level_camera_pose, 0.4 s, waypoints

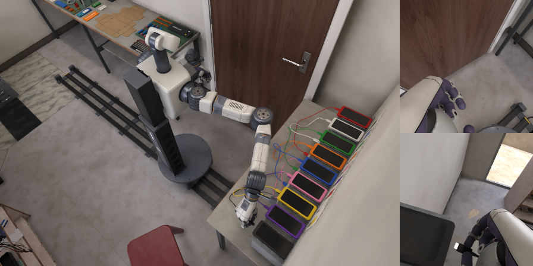R 109 1188 273, 24 94 -26, -75 2 -66, 0, tips 15 36 105, 18 57 109, 7 46 62, -10 43 55, -22 42 51. L -99 1322 1272, -6 74 -67, -76 -46 -45, 14, tips 17 -26 106, 17 -67 108, 7 -43 74, -10 -40 66, -21 -39 60. Base. Camera 2104, -9 84 54, 99 10 0
R527797318524594474425502434000t500500500i500500500m500500500r500500500l500500500 L475830568494574433424454455014t500500500i500500500m500500500r500500500l500500500 B500500500

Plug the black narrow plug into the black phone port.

R514815325524593473425500434000t502510493i501494497r500500501 L475830568494574433424454455015t500501501l501500499
